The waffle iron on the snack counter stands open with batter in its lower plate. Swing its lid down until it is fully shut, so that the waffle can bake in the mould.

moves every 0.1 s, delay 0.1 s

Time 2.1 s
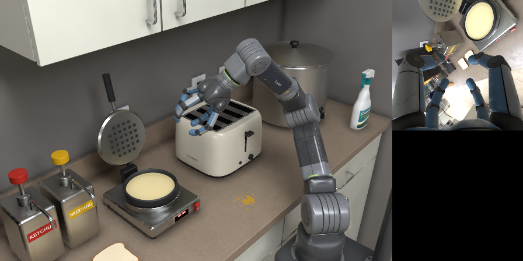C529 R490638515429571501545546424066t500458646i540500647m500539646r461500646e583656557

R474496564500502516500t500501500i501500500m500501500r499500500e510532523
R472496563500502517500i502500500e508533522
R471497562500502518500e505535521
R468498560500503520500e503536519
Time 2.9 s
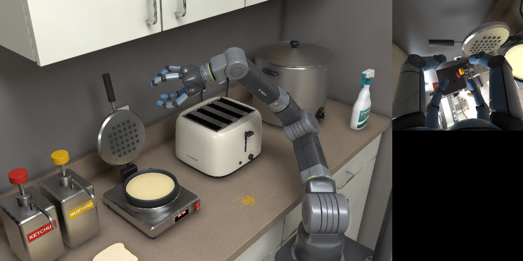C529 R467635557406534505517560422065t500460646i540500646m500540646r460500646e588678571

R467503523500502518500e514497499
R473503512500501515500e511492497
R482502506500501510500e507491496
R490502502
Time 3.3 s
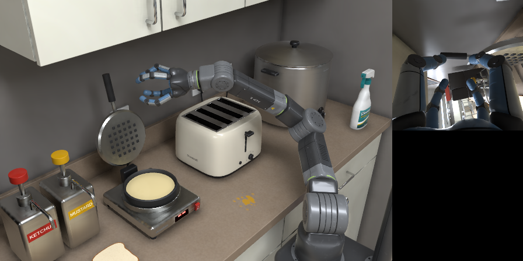C529 R455635565401512507502562421065t500460646i540500646m500540646r460500646e593677571

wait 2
R500500500
hold
R496499500
R488499499
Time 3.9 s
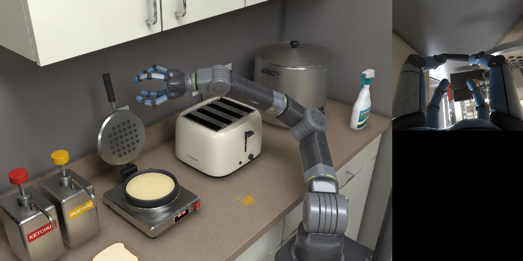C529 R454636565401511507501562421065t500460646i540500646m500540646r460500646e594676570

R476498498t500504500i495500500m500496500r504500500
R467498498
R461499498t500504500m500496500r504500500
R460501500500501501500t500504500i496500500m500496500r504500500
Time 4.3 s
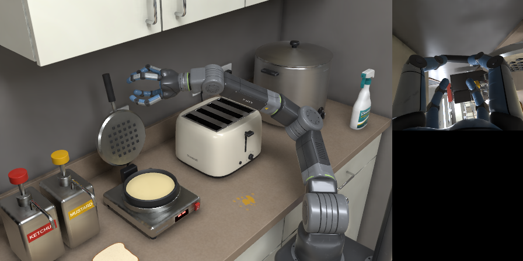C529 R447635565401511507501562421059t500462646i537500646m500538646r462500646e588674570

R462502500i496500499m500496499r504500499
R469502501t500501500i499500500m500499500r501500500
R477501501500500500500t500505500i494500500m500495500r505500500
R485501501t500511501i490500501m500490501r510500501
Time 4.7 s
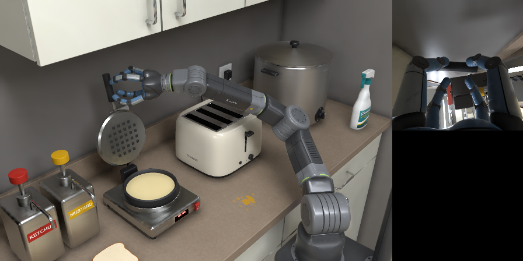C529 R434635565401510508500562421052t500466646i533500646m500534646r466500646e576673567

R491501501t500511500i489500500m500489500r511500500
Rt500512500i488500500m500488500r512500500
R498500500t500502499i498500499m500498499r501500499
Rt500505497i495501497m502494497r505499497
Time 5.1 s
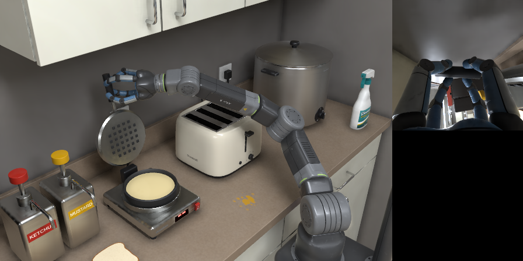C529 R430636565401510508500562421035t500475648i524499647m499526647r475501647e572673566

Rt500508495i491501494m503489494r510498494
Ri490502495r511498495
R503499496502500499500i491502496
R508498491504500498500i492503497r509497497
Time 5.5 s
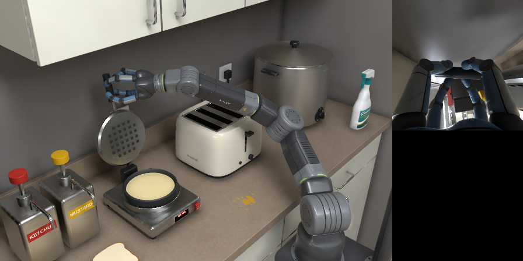C529 R430636565401511508500562421033t500476646i523499645m498525646r476501645e572673566

R515496484507500496500
R522495476509500495500
R529495469512500493500
R536497462514500491500i493504497m505490496r508496497
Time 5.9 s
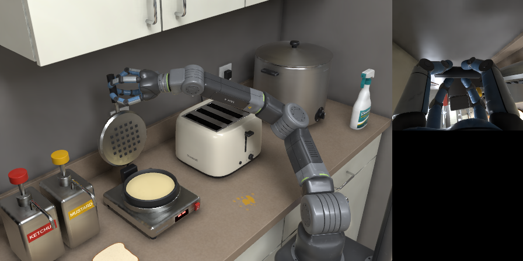C529 R435635560401514509502568426033t500475646i522499645m498524646r476501646e576670565

R539500458516501490500
R540504455516502489500i495504498m506493497e530478488
R539508455516502489500e528479486
R538512455515502489500e525481486
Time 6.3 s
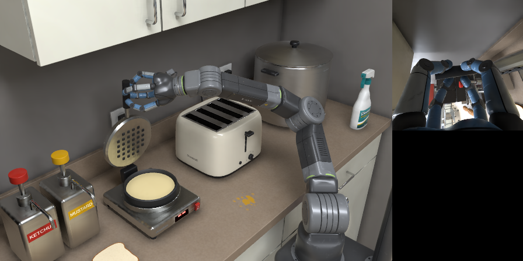C529 R449635547404522515509579439032t500475646i520500645m498523645r476501645e587662562

R536516456514502489500i497501498r508495496
R535521456514503489500i499499499m504496498
R534525457513504488500i496498498m500499500r507495497
R534530458513504488500i497498499m498502501r505494498e515483483
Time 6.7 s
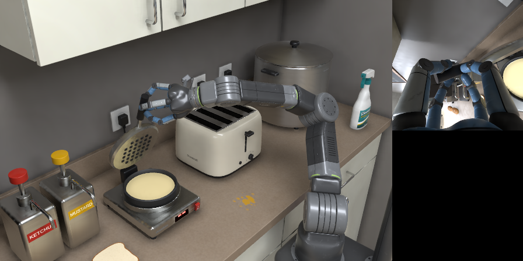C529 R462640533407530523516587453028t500474647i518501643m503518643r478500644e596656557

R534534461512505488500t500510496i497499499m497497499e511485483
R533538462511506488500e508485483
R532542464510507488500t500507497i495499498r505498499e505483481
R530546466509507488500t500504498i494498497e501482479
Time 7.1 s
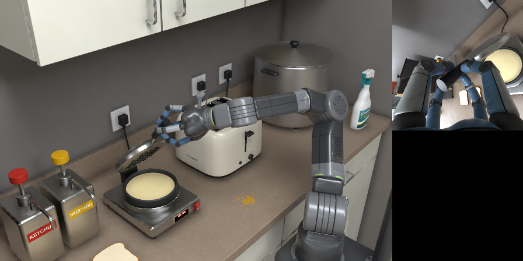C529 R475652520414538534526590464023t500480645i518502643m501519643r479496644e601650551

R527550469508508488500m500496498r504502499e497481477
R525553472507509489500i493498497m501495498e492479474
R521554475506510490500t500501500m501495497r502503499e488478471
R518554478505510491500i493499497m501494497e485478468
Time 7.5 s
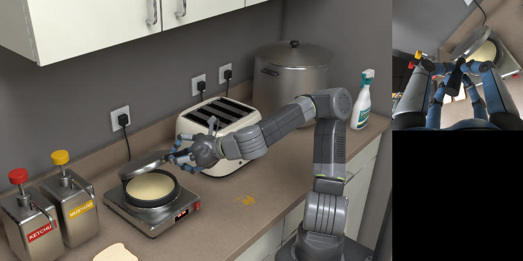C529 R485672509425546548535589470021t500482644i518501643m501519643r481498644e600642541

R514551483503511492500e483478466
R511546487501511495500r501501500
R508540490499510497500i493500496
R505534493499508499500r501501500
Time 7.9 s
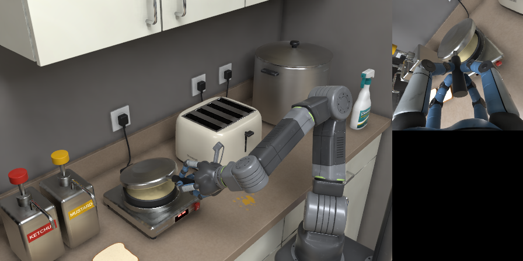C529 R490689505435549558537587468022t500481644i517500643m502519644r480499644e595635530

R504528495499506499500i493501497
R502522496t501500500m500492496
R502517497
R501512497i493502496m500491495
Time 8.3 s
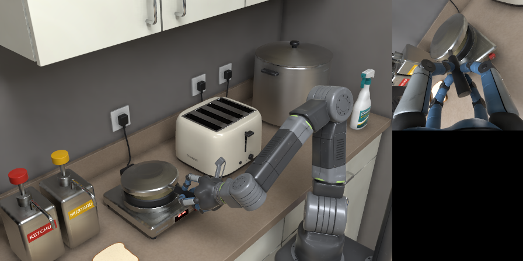C529 R491697504438550561535587465023t500481644i517501643m502520644r480500644e593632523

R501509498r501501500
R500507498
R500506498i493502496
R500505498
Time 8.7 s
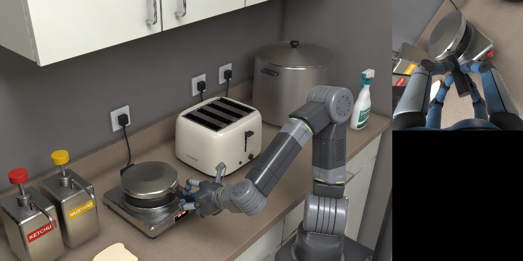C529 R491701504439550561536587465024t500480644i517501643m503520644r480500645e592631521

R500505498i493502496m499490494
R500505498t500500501
hold
hold
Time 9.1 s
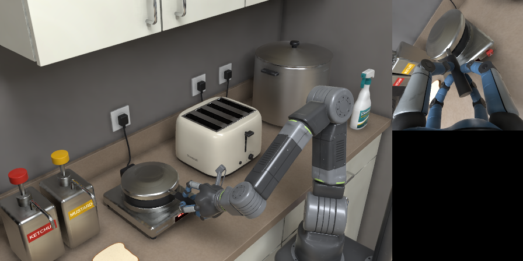C529 R491703504439550561535587465024t500480645i517502642m503520644r480500645e591631520

R500500498i494502497r501501500
Rt500501499
hold
Rm498491495
Rt500501500i497501499m499495498r501500500
R501500497t500500501i500500501m500501500r500499500
Rt500499500i501500500r499500500
R502500496t500499500i501500500m500502500r498500500
R505500495t500498500i501500499m500502500r497500500
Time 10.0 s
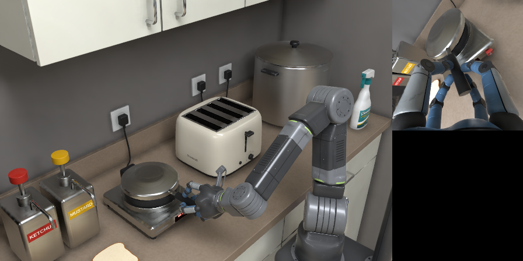C529 R492703503438550561536587465028t500477646i518501644m503521644r479500645e591631519

R509499491t500498500i502500499m500503500r496500500e498502505
R515497485t500491500i511500501m499510501r490500501
R521494478499500499500t500485500i519499502m498517502r484500501
R527483473497500498500i517499503r486500501
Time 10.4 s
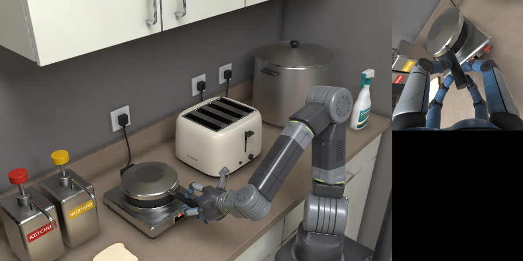C529 R494703500438550561536587465036t500473646i522501643m503525644r474501645e591631521

R530470470495500495500t500492500i511499502
R528455472493500493500m499504501
R523445476493500492500t500499501i503500501m499502501r498499501e500508520
R516444484493501493500r499499500e498506514
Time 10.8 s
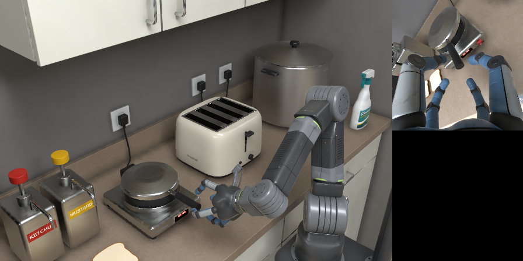C529 R505692489441557557541582460064t500460646i539500646m500539646r461501646e592634528

R510451490495500494500r499500500e497504508
R505466495497501496500
R502482498
hold
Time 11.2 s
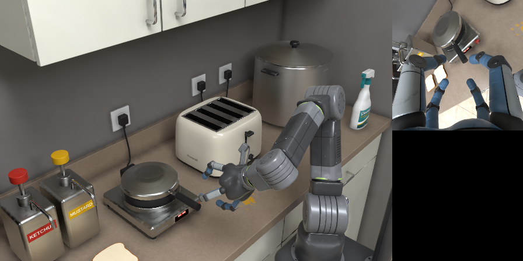C529 R509677486445564554546577455065t500460647i540500647m500540647r460500647e591635530

R500499501500500500500
hold
hold
hold
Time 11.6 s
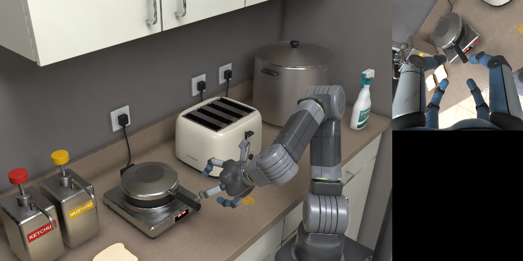C529 R509676486446564554546577455064t500460647i540500647m500540647r460500647e591635530

hold
hold
hold
hold
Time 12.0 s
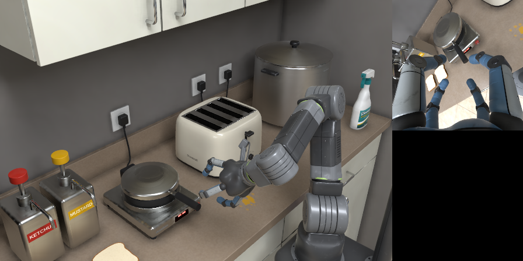C529 R509676486446564554546577455064t500460647i540500647m500540647r460500647e591635530

hold
hold
hold
hold
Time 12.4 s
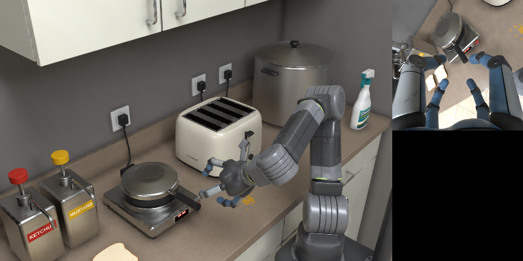C529 R509676486446564554546577455064t500460647i540500647m500540647r460500647e591635530

done
